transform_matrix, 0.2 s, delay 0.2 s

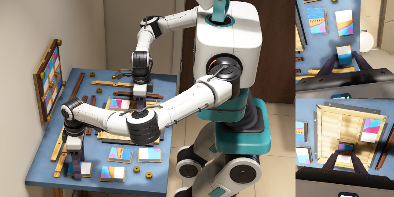R 331 3 37, -4 4 -100, 1 -100 -4, 54. L 520 296 24, 0 0 -100, -9 100 0, 74. Base. Camera 174 1424 1207, 8 -79 -60, -99 -11 1
right matrix: 0.999 0.006 -0.036 0.331 0.008 -0.999 0.036 0.003 -0.035 -0.036 -0.999 0.037; gripper: 0.054
left matrix: -0.996 -0.093 -0.005 0.520 -0.093 0.996 0.004 0.296 0.005 0.004 -1.000 0.024; gripper: 0.074
base: 0.000 0.000 0.000

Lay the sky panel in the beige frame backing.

right matrix: 0.999 0.006 -0.034 0.330 0.007 -1.000 0.025 -0.002 -0.034 -0.025 -0.999 0.034; gripper: 0.044
left matrix: -0.996 -0.094 -0.003 0.520 -0.094 0.996 0.003 0.296 0.003 0.003 -1.000 0.021; gripper: 0.047
